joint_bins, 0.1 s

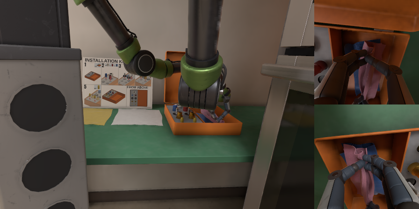R joints -24 22 79 -37 -82 -115, 610 -56 57, 1 -1 -100, -75 66 -2, 0, tips 0 -11 141, 12 -1 144, -12 -1 144. L joints -11 34 61 18 -57 143, 729 76 69, 8 7 -99, 75 -66 2, 0, tips 0 5 140, 12 -7 145, -12 -4 145. Torso joints 668. Base. Camera -182 -383 343, 72 64 -27, 68 -73 5

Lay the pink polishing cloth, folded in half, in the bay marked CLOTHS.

127 127 127 128 129 130 0 128 128 128 128 128 128 128 128 128 128 126 128 129 129 127 0 128 128 128 128 128 128 128 128 128 128 128 128 128
